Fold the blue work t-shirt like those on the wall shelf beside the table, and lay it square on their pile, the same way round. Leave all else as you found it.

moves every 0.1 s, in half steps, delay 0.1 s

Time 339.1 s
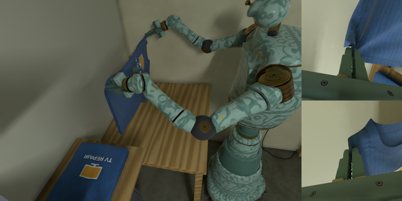C540 R471628585407536507536593494004e579651558 L430628434420535549535593491003e529638368

R452488513502502504500 L456490511500498504500
R470496508 L476498506
R492516504 L496520500
R506538498500500500500 L508544496500500498500
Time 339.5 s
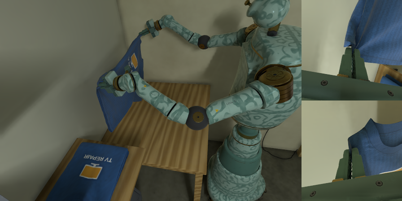C540 R462628587406535507534594494004e572642555 L422629437419534548534594491003e525634377

R516558496500500498500 L516562494
R520566496498500496500 L518568494498500496500
R524564496498500496500 L522562492498500496500
R528554494500500496500 L528552492498500496500
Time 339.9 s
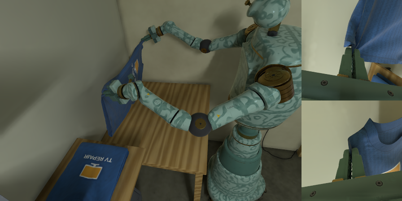C540 R465639586407537507536593494004e576649555 L424641436420536548536593490003e528640374

R534548493500500496500 L534548489498500496500
R538546491498500494500 L538546487498500496500
R542544489498500494500 L544544487500500494500
R548542487498500496500 L548542487500500494500
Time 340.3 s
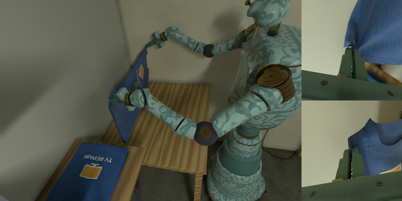C540 R472650585409540507540592493004e582658556 L432651434422539548539591489003e532646368

R552540487498500496500 L552540485498500496500
R554540487498500494500 L554540485498500496500
R556540487498500494500 L554542485498500494500
R556542487 L552544485498500494500
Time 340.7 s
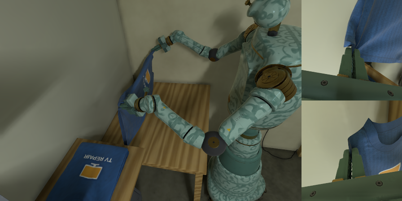C540 R482659582410543506543590492004e592667556 L442660431423542548542590489003e538652360

R552542487500500496500 L550544485498498494500
R550544487498500494500 L550544487
R548544487498500494500 L548544487498500496500
R548544487498500494500 L546544487498500494500
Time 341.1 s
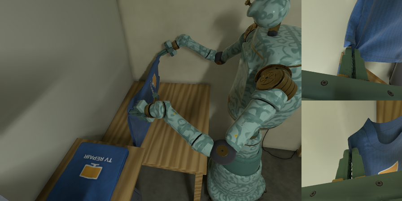C540 R493668579412546506546588491004e603675556 L453670428424545547545588488003e545656353

R548544489498500494500 L546544487498500494500
R548544489498500494500 L548546487498500494500
R548544489498500494500 L546544487498500494500
R548546489498500494500 L546544487498500494500
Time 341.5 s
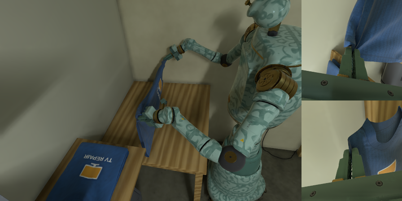C540 R503678576414550505549586490004e613680555 L463679426426549546549586487003e551658348

R548546487498500494500 L546546485498500494500
R548544487498500494500 L548546487498500494500
R546544489500500494500 L546544487
R546546489500500494500 L544544487498500496500
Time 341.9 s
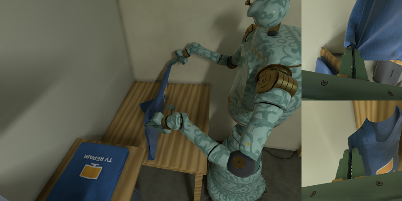C540 R513688574416554505553584489004e624684552 L473689423429553546553584486003e558660343

R546546489498500494500 L546546487498500494500
R546544489498500494500 L546546487498500492500
R546544489498500494500 L546546487498500492500
R546544487498500494500 L544544489498500494500e532512491
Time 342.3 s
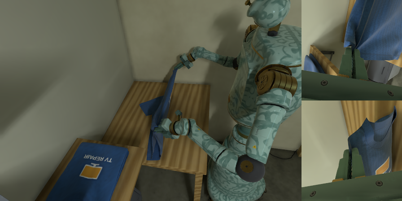C540 R523698571418557504557582489004e634686550 L482699420431556546556581485003e564661339

R546544489498500494500 L544544489498498494500
R544544489498500492500 L544544487498498494500
R544544489498500492500 L542544489498500494500
R544546489498500492500 L542544489498500492500
